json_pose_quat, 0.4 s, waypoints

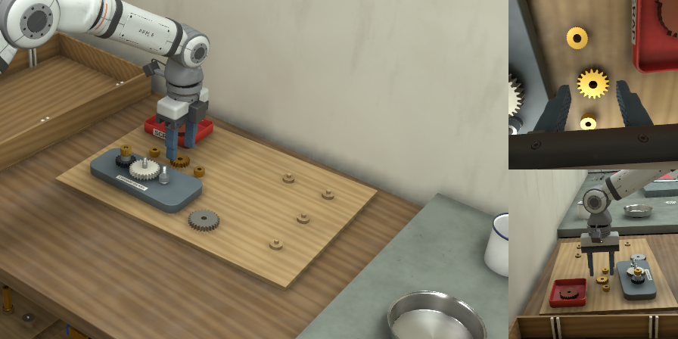R 702 -132 49, 0 1 -100, 100 2 0, 50. Base. Camera -466 -998 948, 72 43 -54, 55 -83 9
{"arm": {"position": [0.702, -0.132, 0.049], "rotation": [0.002, -0.700, -0.714, -0.001], "gripper": 0.050}, "base": [0.000, 0.000, 0.000]}

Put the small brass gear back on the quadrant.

{"arm": {"position": [0.702, -0.132, 0.027]}}
